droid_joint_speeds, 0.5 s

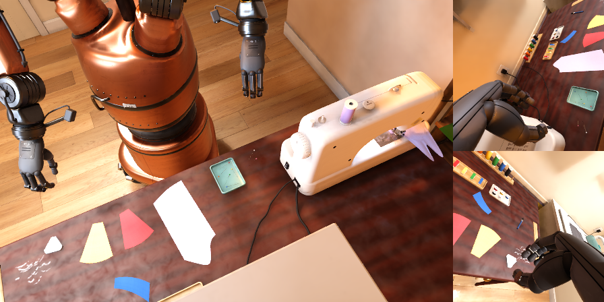R joints -27 51 2 95 -81 25 80, 542 92 935, 0 -1 -100, 96 26 0, 23, tips 13 25 103, 18 58 104, 3 63 104, -10 66 102. L joints 21 -21 -41 134 17 19 -65, 204 473 1026, 0 0 -100, -94 -35 0, 37, tips 13 -16 104, 18 -65 105, 3 -67 105, -10 -68 102. Torso joints 108. Camera 737 663 1635, -48 -24 -85, -35 93 -7

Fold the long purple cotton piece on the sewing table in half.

[-0.17, 0.24, -0.01, 0.01, -0.48, -0.17, 0.37, 0.53, 0.000, 0.000, 0.000, 0.000, 0.000, 0.000, 0.000, 0.000, 0.000, 0.000, 0.000, 0.000, -0.32, 0.00, -0.85, -0.27, 0.14, 0.02, -0.26, 0.47, 0.000, -0.002, 0.001, 0.000, 0.000, 0.000, 0.000, 0.000, 0.000, 0.000, 0.000, 0.000, 0.002]
